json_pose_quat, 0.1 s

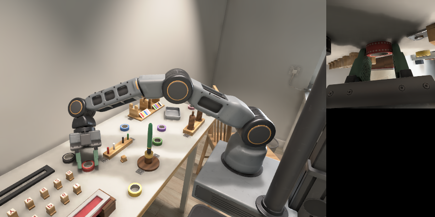R 492 373 23, -51 39 -77, -60 -80 -1, 40. Base. Camera 46 704 494, 43 -79 -44, -86 -51 7
{"arm": {"position": [0.492, 0.373, 0.023], "rotation": [0.114, -0.892, 0.296, 0.321], "gripper": 0.040}, "base": [0.000, 0.000, 0.000]}

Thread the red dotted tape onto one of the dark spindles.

{"arm": {"position": [0.492, 0.372, 0.042], "rotation": [0.114, -0.893, 0.296, 0.320], "gripper": 0.035}}
